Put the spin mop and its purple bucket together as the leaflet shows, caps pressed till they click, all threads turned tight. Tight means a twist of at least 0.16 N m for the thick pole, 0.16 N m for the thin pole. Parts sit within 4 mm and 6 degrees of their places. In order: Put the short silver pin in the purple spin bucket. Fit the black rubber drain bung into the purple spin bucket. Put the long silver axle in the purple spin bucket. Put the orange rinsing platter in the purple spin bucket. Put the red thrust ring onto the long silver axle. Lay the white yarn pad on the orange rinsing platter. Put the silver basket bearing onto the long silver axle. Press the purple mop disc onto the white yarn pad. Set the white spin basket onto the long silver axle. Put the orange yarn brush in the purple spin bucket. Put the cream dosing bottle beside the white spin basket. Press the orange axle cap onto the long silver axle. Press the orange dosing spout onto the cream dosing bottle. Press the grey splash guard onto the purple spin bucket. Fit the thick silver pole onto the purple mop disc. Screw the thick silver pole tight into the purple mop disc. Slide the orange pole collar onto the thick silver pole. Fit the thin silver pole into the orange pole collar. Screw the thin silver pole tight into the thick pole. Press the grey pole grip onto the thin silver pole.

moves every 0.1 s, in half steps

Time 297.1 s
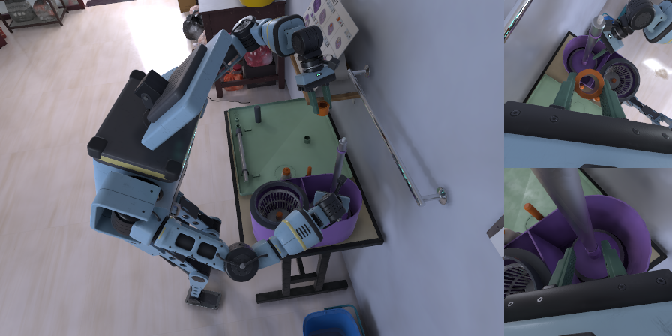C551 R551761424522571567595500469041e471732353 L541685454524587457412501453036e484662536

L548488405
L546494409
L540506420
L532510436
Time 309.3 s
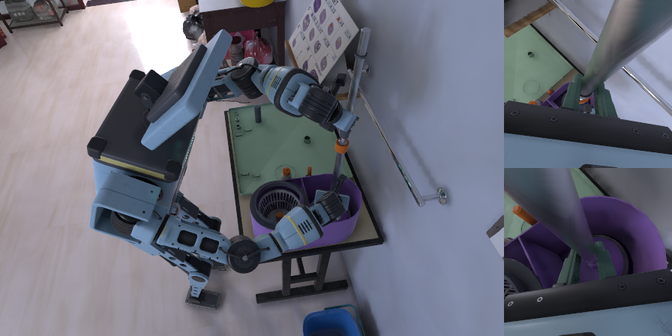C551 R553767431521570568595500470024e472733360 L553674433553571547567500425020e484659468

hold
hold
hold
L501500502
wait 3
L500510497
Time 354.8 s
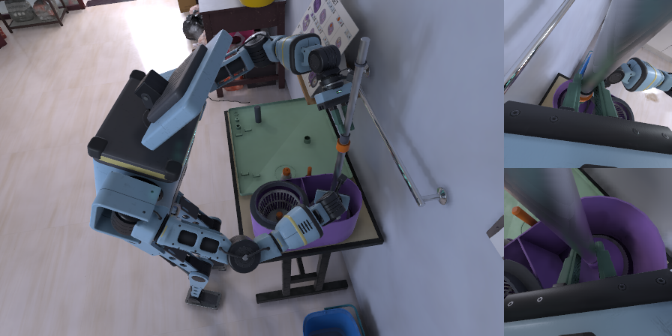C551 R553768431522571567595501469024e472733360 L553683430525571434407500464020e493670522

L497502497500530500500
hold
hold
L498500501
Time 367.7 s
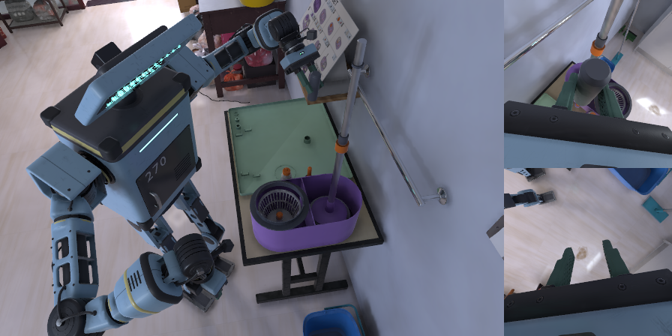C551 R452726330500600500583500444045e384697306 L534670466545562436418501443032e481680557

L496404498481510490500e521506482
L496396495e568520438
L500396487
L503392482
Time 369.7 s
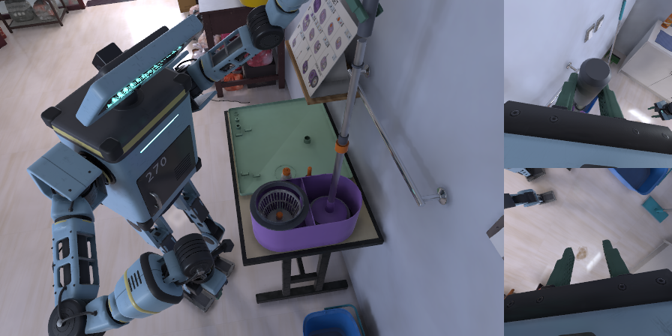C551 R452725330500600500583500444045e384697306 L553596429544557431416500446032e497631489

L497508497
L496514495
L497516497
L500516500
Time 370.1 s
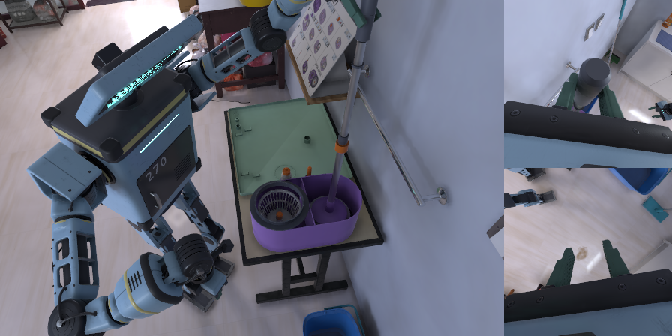C551 R452726330500600500583500444045e384697306 L553599429544557431416500446032e499634490

L500514500
L500514500
hold
hold
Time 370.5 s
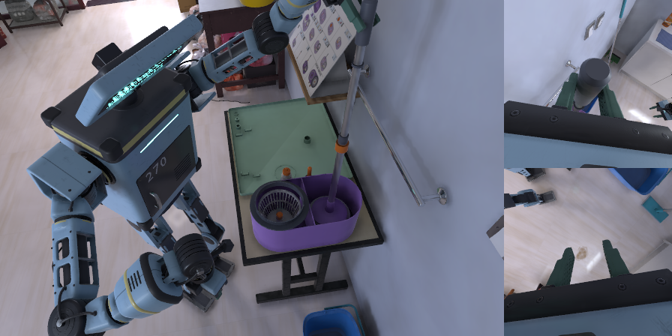C551 R452726330500600500583500444045e384697306 L553601429544557431416500446032e500637492

hold
hold
L500526500
L500550500
L501560502
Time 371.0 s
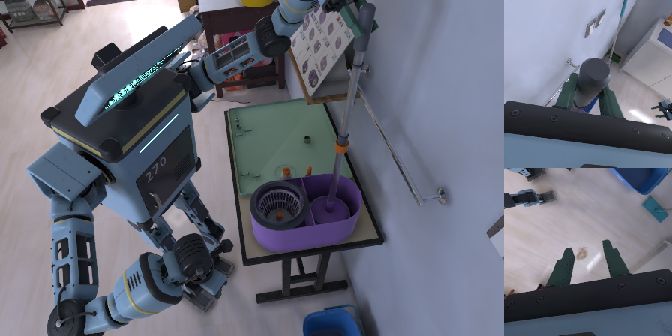C551 R452726330500600500583500444045e384697306 L553606428545557431416500446032e503643494

L498552501e517546530
L499540498
L502526496
L503522495
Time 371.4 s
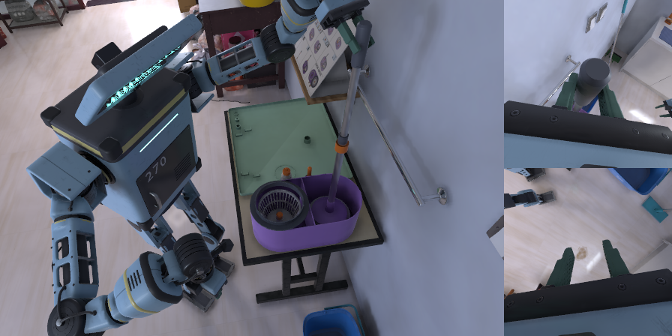C551 R452725330500600500583500444045e384697306 L553614428544556430416500446032e506650499

L506528495
L509530495
hold
hold
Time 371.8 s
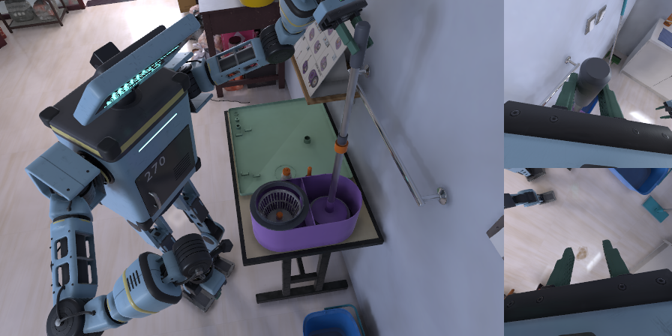C551 R451726330500600500583500444045e384697306 L552614428545555430416501446032e506651499

hold
L506514498
L500504500504500505513
L498502501504500505500
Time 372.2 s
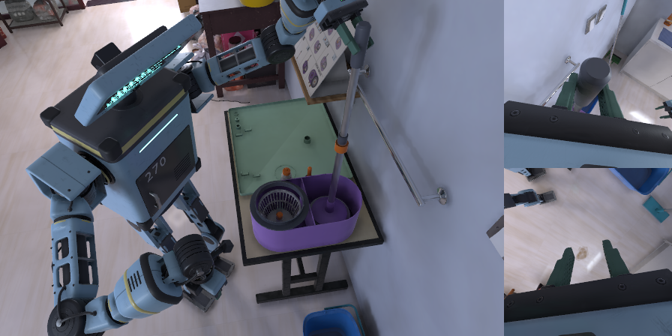C551 R452726330500600500583500444045e384698306 L552614428545556430416500446033e506651499

hold
hold
L495494504
L487482522
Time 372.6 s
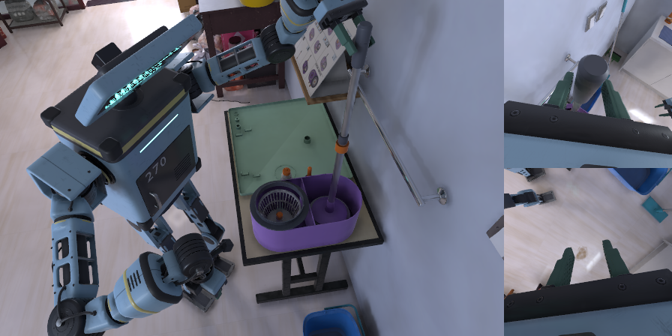C551 R452725330501600500583500444045e384697306 L552614428544557431416500446045e506650499

L477468541
L469460550
L467466551
L465480555
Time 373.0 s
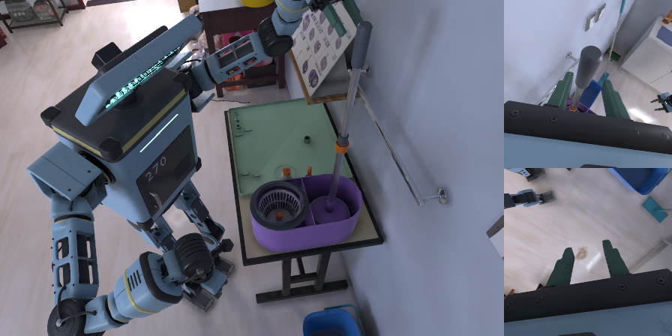C551 R452725330500600500583500444045e384697306 L545607438544557431416500446045e504646503

L464494559e493504550
L460510565e490512572
L459522566e491524570
L474518543e495518544
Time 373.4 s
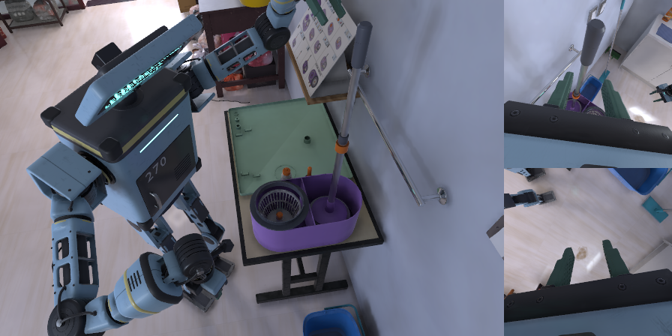C551 R452725330500600500583500444045e384697306 L537608452544557431416500446045e502649516

L492508512
hold
hold
hold
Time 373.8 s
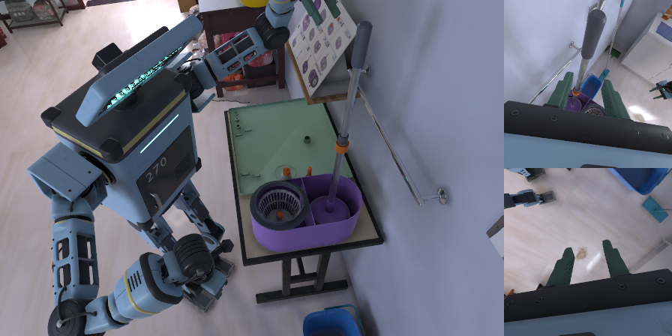C551 R452726330500600500583500444045e384697305 L536609453544557431416500446045e502650518

hold
L501502502
L503502500
hold
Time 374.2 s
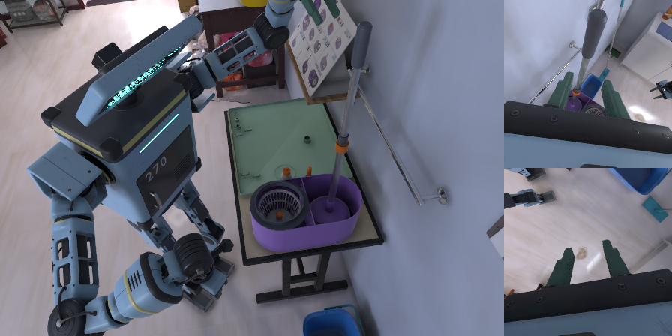C551 R452725330500600500583500444045e384697306 L536609454544557431416500446045e502650518

hold
hold
hold
L500500500
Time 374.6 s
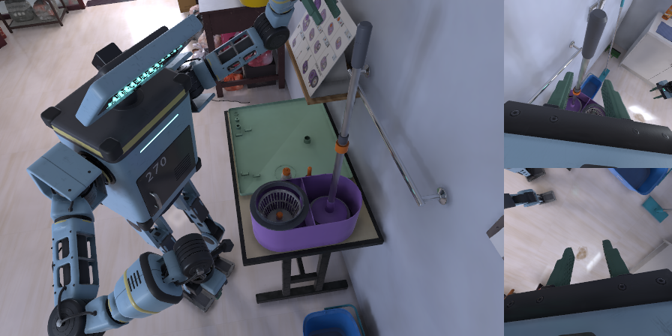C551 R452725330500600500583500444045e384697306 L536609454544557431416500446045e502650518

hold
hold
hold
hold
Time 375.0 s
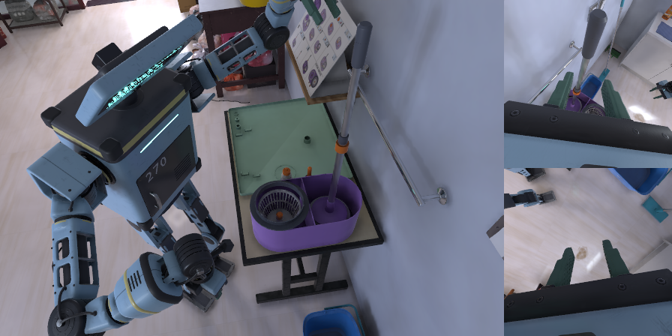C551 R452726330500600500583500444045e384697306 L536609454544557431416500446045e502650518

done
